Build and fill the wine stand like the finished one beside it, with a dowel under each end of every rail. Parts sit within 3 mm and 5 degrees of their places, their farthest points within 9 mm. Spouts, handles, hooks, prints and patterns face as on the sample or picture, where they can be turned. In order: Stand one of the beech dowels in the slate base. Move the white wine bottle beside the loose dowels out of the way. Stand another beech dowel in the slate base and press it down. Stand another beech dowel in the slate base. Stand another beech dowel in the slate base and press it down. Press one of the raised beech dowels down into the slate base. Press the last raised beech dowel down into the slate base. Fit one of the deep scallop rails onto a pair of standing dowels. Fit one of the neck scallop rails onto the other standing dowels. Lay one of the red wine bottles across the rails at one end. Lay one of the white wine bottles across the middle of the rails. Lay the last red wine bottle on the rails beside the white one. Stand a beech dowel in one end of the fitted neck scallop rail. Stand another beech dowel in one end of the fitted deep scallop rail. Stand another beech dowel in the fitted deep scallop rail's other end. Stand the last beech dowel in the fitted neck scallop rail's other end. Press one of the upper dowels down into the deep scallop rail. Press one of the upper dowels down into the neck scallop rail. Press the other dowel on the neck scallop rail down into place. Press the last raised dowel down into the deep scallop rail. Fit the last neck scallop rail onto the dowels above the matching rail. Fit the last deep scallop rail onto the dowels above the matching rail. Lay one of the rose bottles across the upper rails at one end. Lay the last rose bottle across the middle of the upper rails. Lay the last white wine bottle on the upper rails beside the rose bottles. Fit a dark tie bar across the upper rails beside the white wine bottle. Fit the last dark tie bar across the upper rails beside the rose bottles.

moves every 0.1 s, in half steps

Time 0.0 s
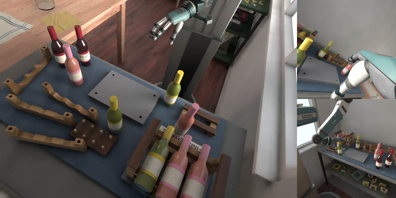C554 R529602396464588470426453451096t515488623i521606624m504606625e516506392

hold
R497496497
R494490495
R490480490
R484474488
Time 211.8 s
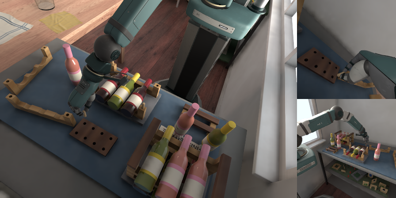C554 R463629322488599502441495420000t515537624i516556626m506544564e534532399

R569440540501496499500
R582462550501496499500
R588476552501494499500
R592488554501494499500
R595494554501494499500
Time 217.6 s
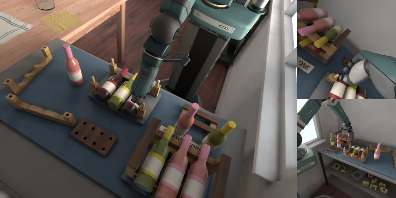C554 R511617328507599512446513417005t515532624i516562626m506544574e556502403

R492508485
hold
hold
hold
R500502503500500500500t500504500i501495500
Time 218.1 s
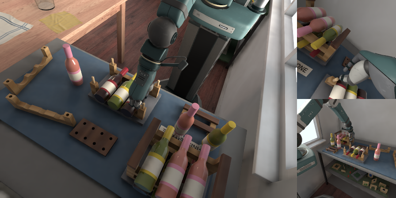C554 R510618326508599512446514417005t515532624i516562626m506544574e555504401

R503504506501500499500
R503504508t500504500i501494500
R504504507503500497500t500504500i500494500
R503504506t500504500i500495500
Rt499504500i500495499
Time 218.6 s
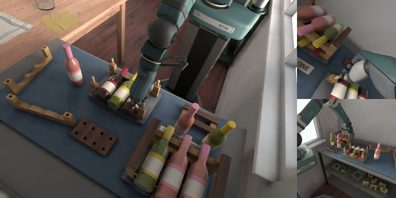C554 R511619328509599513445516418000t515538624i516554626m506544574e555504401

Rt500504500
Rt500502500
Rt501504498i501494498m500500499
R500506500m500500497
R500512500t500503499
R500516500m500500497
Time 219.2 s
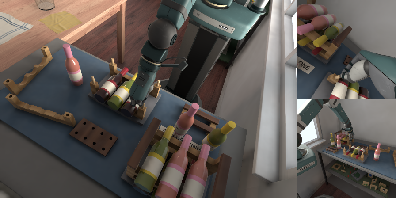C554 R511621328509599514446516418000t515540624i517551625m506544572e554505401

R499518501t500504499i501496499m500500497
R499520501
R500528503500500500500t500507498i501492498m500500498
R500530503t501509497i502490496m500500497
R499532504t501508497i502491496m500500497
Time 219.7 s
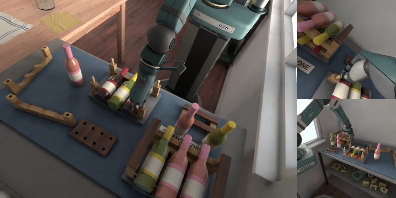C554 R510624328509599513445516418000t515540624i517550625m507544568e553507400

Rt501506499i501496499m500500497
Rt500507498m500500499
R500518503i500498499m500500501
Rt500508497m500500502
Rm500500501
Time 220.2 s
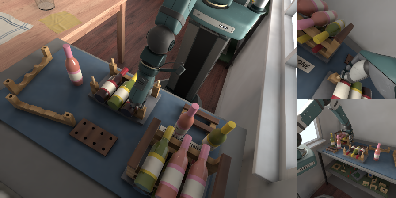C554 R510625328509599513445516418000t515538624i518549625m507544567e553507399

Rt500506498i500499499m500500501
Rt500508498i500498499
Rt501508497m500500499
Ri501498499
Rt500507497
R500514503t500509497i501496498m500501499
R500506503i501497498m500501498
R499496501i501497498m500501498
R499486501t500508497i500498498m500500498
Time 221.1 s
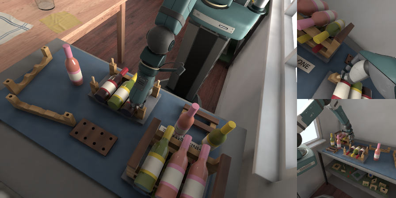C554 R510625328509599514445517418000t515538624i519548625m507545564e553507400

R499480501t500502498i499503500
R500486500500500500500i499504500m500499501
Rm500499503
Rt500503499i500503500
Ri500503500m500500503
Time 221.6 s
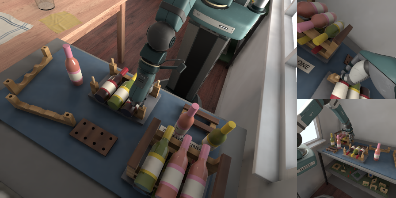C554 R510622328509599514445517418000t514537623i518549625m507544566e554506401

Ri500506502
Rt513510497i499524504m500499508
Rt535520490i499553500m498508536
Rt545533477i505576483m497550557
Rt535543464i509574467m498604530
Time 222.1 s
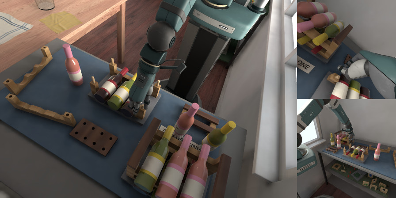C554 R510622328509599514445516418004t546555615i518598627m505551604e554506401

Rt509546459i509544473m500597503
Rt496533470i505519483
Ri502506494m501517487
Rt497507494i501504496m500508493
R502500504499500501500t499503498i500503496m500506495
